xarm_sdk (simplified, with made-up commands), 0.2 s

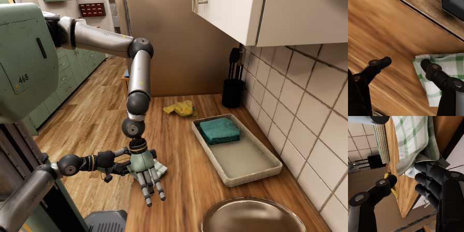R 340 34 944, 83 41 -37, -33 -16 -93, 29, tips 0 -25 145, 23 22 146, 0 22 147, -23 22 147. L 418 -101 942, 13 -31 -94, -38 86 -33, 49, tips 0 34 145, 23 -101 130, 0 -32 147, -23 -100 131. Base. Camera 524 -529 1524, 0 84 -55, 100 -3 -4
right.set_servo_cartesian([340.4, 34.3, 944.2, -111.7, 0.0, -63.9])
right.set_gripper_position(197)
right.move_thumb(0.0, -24.5, 145.0)
right.move_index(23.0, 22.1, 146.4)
right.move_middle(0.0, 22.5, 146.6)
right.move_ring(-23.0, 22.2, 146.5)
left.set_servo_cartesian([418.2, -101.3, 941.7, -160.5, -0.6, -156.2])
left.set_gripper_position(327)
left.move_thumb(0.0, 34.2, 145.2)
left.move_index(23.0, -101.3, 130.5)
left.move_middle(0.0, -32.1, 146.8)
left.move_ring(-23.0, -100.0, 131.5)
base.move(0.0, 0.0, 0.0)

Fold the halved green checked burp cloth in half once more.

right.set_servo_cartesian([341.1, 33.9, 941.6, -111.8, 0.2, -63.9])
right.set_gripper_position(202)
right.move_thumb(0.0, -24.6, 145.2)
right.move_index(23.0, 35.9, 148.5)
right.move_middle(0.0, 22.6, 146.5)
right.move_ring(-23.0, 22.4, 146.4)
left.set_servo_cartesian([419.0, -102.6, 940.0, -160.3, -0.7, -156.2])
left.set_gripper_position(320)
left.move_thumb(0.0, 33.9, 145.5)
left.move_index(23.0, -102.5, 129.5)
left.move_middle(0.0, -32.0, 146.9)
left.move_ring(-23.0, -103.3, 128.2)
